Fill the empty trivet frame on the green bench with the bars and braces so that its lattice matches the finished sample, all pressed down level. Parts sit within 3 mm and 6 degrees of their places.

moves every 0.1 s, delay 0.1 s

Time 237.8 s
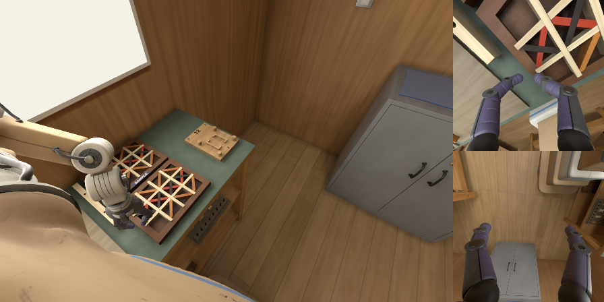C549 R613588234500600500414500552126t500426646i500574647e616491184 L425660307497600499594503535018t500517646i500483647e385553310 E531549

L456498469500493499500
L457499470500494499500
L457499470501493499500
L457499471501493499500
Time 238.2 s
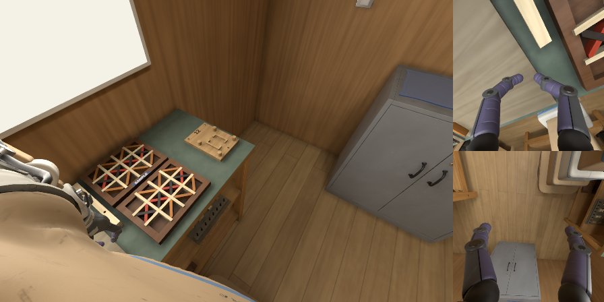C549 R613588234500600500414500552126t500426646i500574647e616491185 L406660293497600499590503544018t500517646i500483647e379540304 E531549

L457499471501493499500
L457498470501493499500
L456498470501493499500
L457499470501493499500
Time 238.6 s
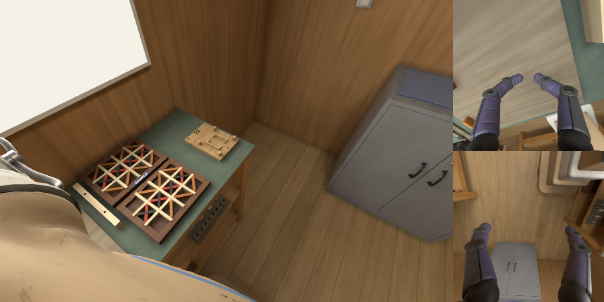C549 R613588234500600500414500552126t500426646i500574647e616491185 L387659281499600499585502553018t500517646i500483647e378538303 E531549

L457499469501493500500
L457499469501493500500
L457499470501493500500
L459500471501493499500
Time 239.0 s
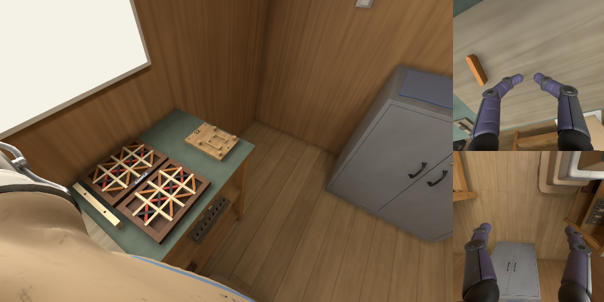C549 R613588234500600500414500552126t500426646i500574647e616491185 L368659268499600500579501562018t500517646i500483647e377546300 E531549

L462501472501493500500
L466501475500494500500
L474502481500496500500
L481501486501497501500
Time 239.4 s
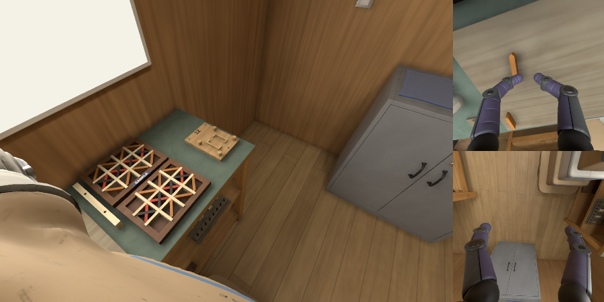C549 R613588234500600500414500552126t500426646i500574647e616491185 L354660257501600499573500568018t500517646i500483647e376557293 E531549

L489501492501498501500
L495500496
hold
L500499499
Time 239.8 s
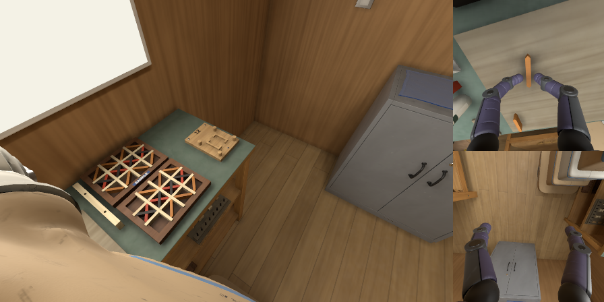C549 R613588234500600500414500552126t500426646i500574647e616491185 L350661255500600500572500569018t500517646i500483647e375559290 E531549

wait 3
L500502499
L499506499
L500508500
L500509500t500495500i500505500
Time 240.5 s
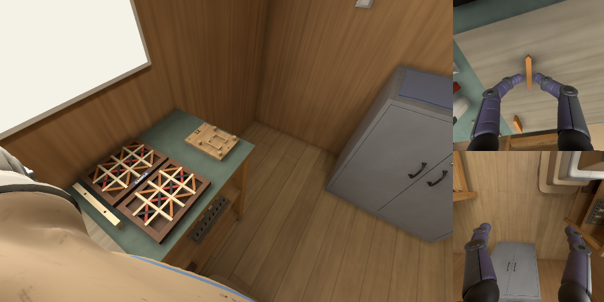C549 R613588234500600500414500552126t500426646i500574647e616491185 L350663255500600500572500569018t500517646i500483647e376561289 E531549

L500507499
L501504499t500495500i500505500
Lt500495500i500506500
Lt500499500i500506500
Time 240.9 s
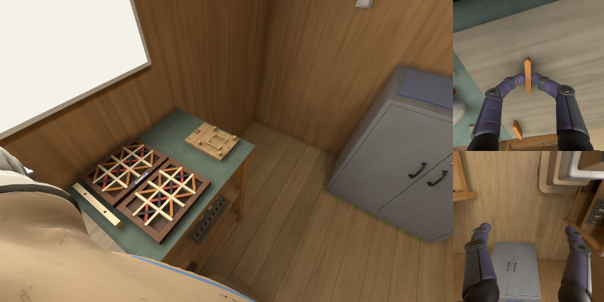C549 R613588234500600500414500552126t500426646i500574647e616491185 L350666255500600500572500569008t500512646i500488647e376562288 E531549

L500499499t500489495i500516492
L500499499t500478487i500531480
L500495499t500469480i500541469
L501491500
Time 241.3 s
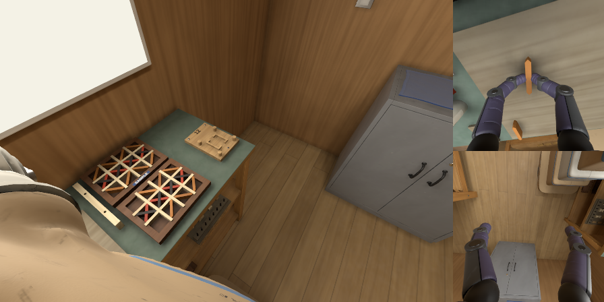C549 R613588234500600500414500552126t500426646i500574647e616491185 L350666255500600500572500569004t500510645i500490646e376562288 E531549

L501487501t500471482
L503484502500501500500
L508485507500502500500
L513488514500503500500
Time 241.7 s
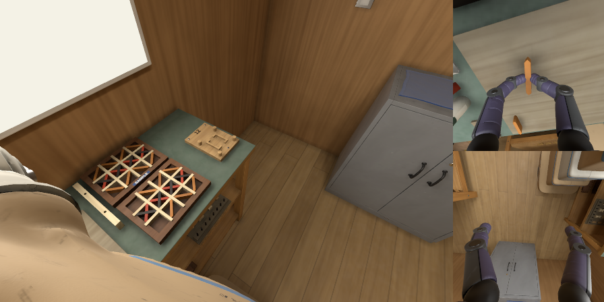C549 R613588234500600500414500552126t500426646i500574647e616491185 L351660256499600500573500569003t500510645i500490646e376557292 E531549

L521492522500505500500
L528495529500506500500
L533497535499507500500
L535498538499508500500
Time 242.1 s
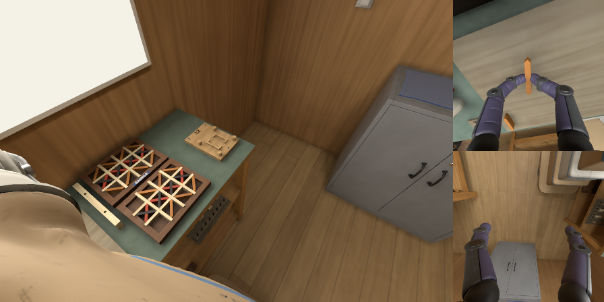C549 R613588234500600500414500552126t500426646i500574647e616491185 L361658267499600500578501563003t500510645i500490646e377545300 E531549

L536498538499509500500
L537498538499509500500
L536498538500508500500
L536498539500508500500
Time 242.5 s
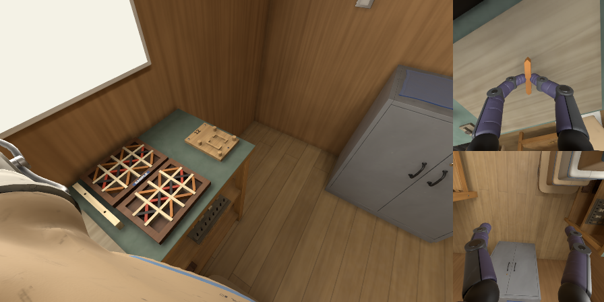C549 R613588234500600500414500552126t500426646i500574647e616491185 L376658284498600500585502552003t500510645i500490646e379534303 E531549

L535496538499508500500
L536494538499509500500
L535495537499509501500
L535497537500508501500
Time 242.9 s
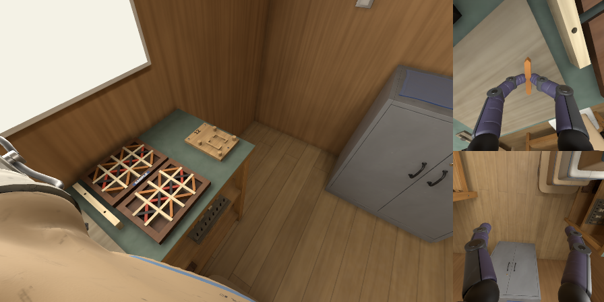C549 R613588234500600500414500552126t500426646i500574647e616491185 L392656302498600499591502540003t500510645i500490646e379532304 E531549

L536497538500508501500
L535497537499508501500
L533498536499508501500
L529501531500507501500
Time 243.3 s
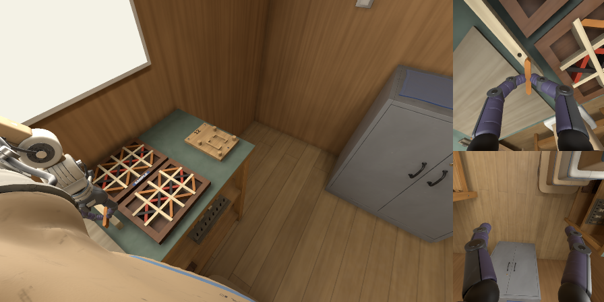C549 R613588234500600500414500552126t500426646i500574647e616491185 L407655319497600499596503529003t500510645i500490646e381541307 E531549

L524503525500506501500
L518505518500505500500
L512506511500503500500
L507507506
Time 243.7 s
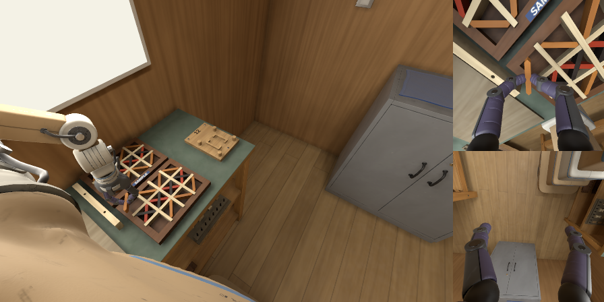C549 R613588234500600500414500552126t500426646i500574647e616491184 L417658329497600499598504521003t500510645i500490646e384552310 E531549

L503506502501501501500
L501503500
hold
hold
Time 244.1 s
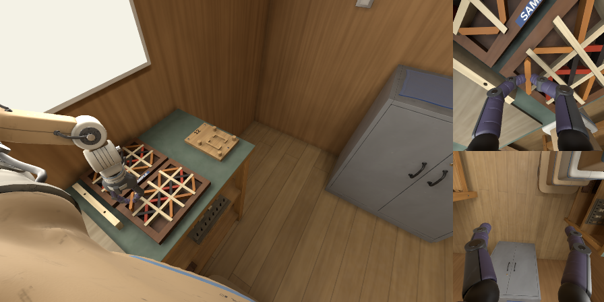C549 R613588234500600500414500552126t500426646i500574647e616491184 L418660331496600500598504519003t500510645i500490646e385554311 E531549

L500499499
hold
L500499499
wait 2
L500500499
L500502499500499500500
L500503499
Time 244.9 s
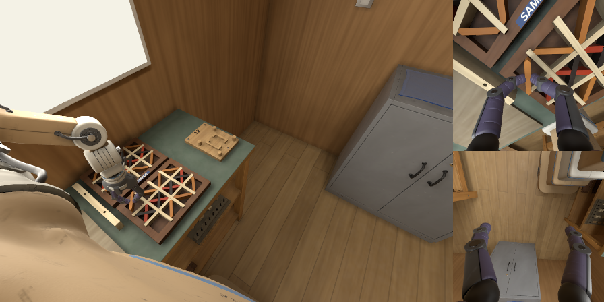C549 R613588234500600500414500552126t500426646i500574647e616491184 L418661331496600500598504520003t500510645i500490646e385555311 E531549

L500502499
L501502499
L503501499
L502502499
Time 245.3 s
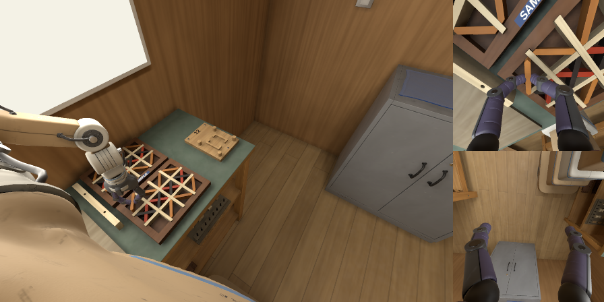C549 R613588234500600500414500552126t500426646i500574647e616491184 L419662331496600499598504520003t500510645i500490646e386556311 E531549

L501503499
L500504499
L499504499
L499504499
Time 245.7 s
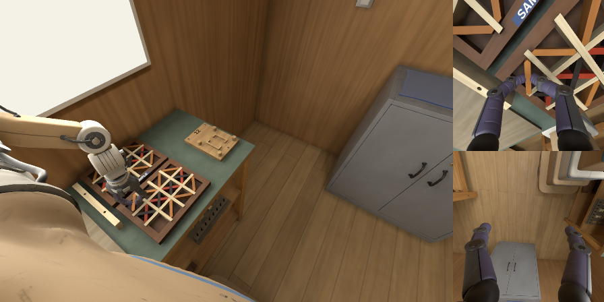C549 R613588234500600500414500552126t500426646i500574647e616491184 L419664331496600499598504520003t500510645i500490646e387558311 E531549

L499504499
L500504498
L500503498
L500501499
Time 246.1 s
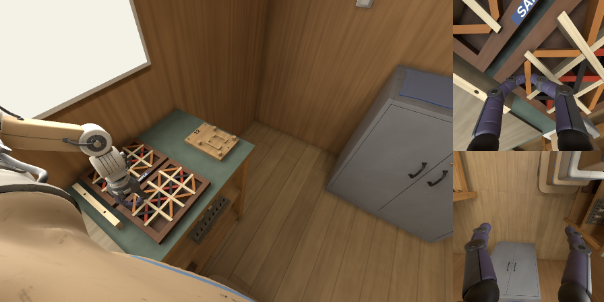C549 R613588234500600500414500552126t500426646i500574647e616491184 L419667331496600499598504520003t500510645i500490646e387559311 E531549

hold
hold
Lt500485493i500524488
Lt500501500i500501500
Lt500502500i500498500
L499500499t500504500i500496500
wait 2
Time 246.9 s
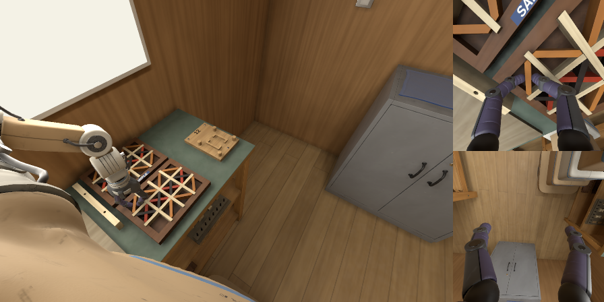C549 R613588234500600500414500552126t500426646i500574647e616491184 L418667331496600499598504520011t500514645i500486646e387559311 E531549

Li500498500
Lt500501500
L500498499
L500497499t500501500
hold
L500497499
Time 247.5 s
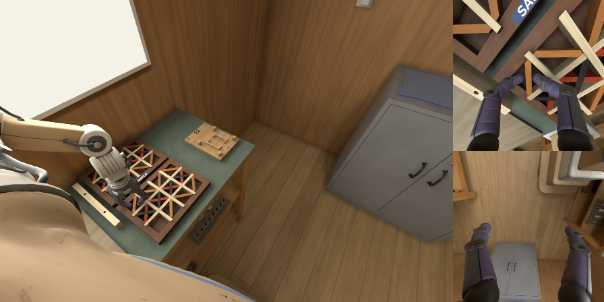C549 R613588234500600500414500552126t500426646i500574647e616491184 L418666331496600500598504520015t500516645i500485646e387559311 E531549

L500496499t500502500i500498500
L500495499
L500491498i500499500
L500486497
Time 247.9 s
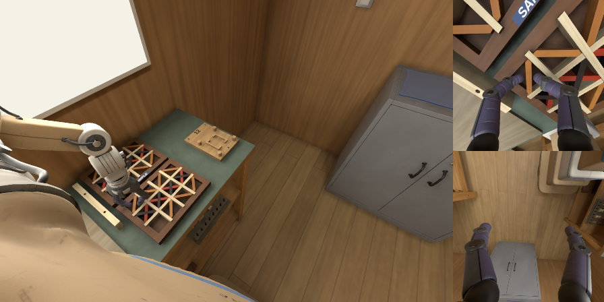C549 R613588234500600500414500552126t500426646i500574647e616491184 L418665331496600499598504520018t500517645i500483647e386558311 E531549

L497484493500499500500
L494484486499497500500
L490488476500495499500
L486493467500494499500
